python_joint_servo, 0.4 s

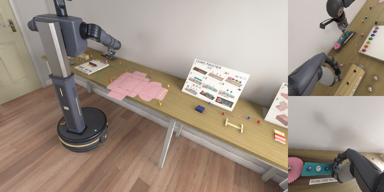R joints 58 16 -73 75 24 -101 108, 611 -134 57, 1 1 -100, 55 -84 -1, 16, tips 14 31 124, 23 62 125, 5 62 125, -10 41 57, -21 41 52. L joints 69 57 -82 110 69 -48 10, 519 170 133, 1 0 -100, -70 71 -1, 19, tips 15 -30 125, 24 -63 125, 6 -64 126, -9 -41 62, -21 -39 57. Torso joints 731. Base. Camera -1021 -819 723, 80 12 -59, 20 -98 8
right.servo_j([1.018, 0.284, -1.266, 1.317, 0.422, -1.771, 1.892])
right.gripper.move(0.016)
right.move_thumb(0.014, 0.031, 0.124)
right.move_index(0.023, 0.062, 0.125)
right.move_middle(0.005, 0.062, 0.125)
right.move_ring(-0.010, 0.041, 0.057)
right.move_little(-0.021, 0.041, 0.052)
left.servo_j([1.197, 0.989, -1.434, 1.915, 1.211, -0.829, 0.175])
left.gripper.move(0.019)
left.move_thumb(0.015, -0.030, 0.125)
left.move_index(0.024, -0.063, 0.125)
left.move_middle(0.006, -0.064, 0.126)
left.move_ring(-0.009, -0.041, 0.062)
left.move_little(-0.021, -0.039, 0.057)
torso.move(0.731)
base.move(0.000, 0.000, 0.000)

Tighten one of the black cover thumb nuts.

right.servo_j([1.027, 0.227, -1.248, 1.227, 0.430, -1.839, 1.979])
right.gripper.move(0.001)
right.move_thumb(0.017, 0.043, 0.120)
right.move_index(0.022, 0.055, 0.123)
right.move_middle(0.006, 0.055, 0.123)
right.move_ring(-0.010, 0.044, 0.055)
right.move_little(-0.021, 0.041, 0.051)
left.servo_j([1.198, 0.989, -1.433, 1.912, 1.217, -0.829, 0.170])
left.gripper.move(0.004)
left.move_thumb(0.015, -0.033, 0.124)
left.move_index(0.023, -0.062, 0.124)
left.move_middle(0.006, -0.062, 0.125)
left.move_ring(-0.010, -0.041, 0.062)
left.move_little(-0.021, -0.039, 0.056)
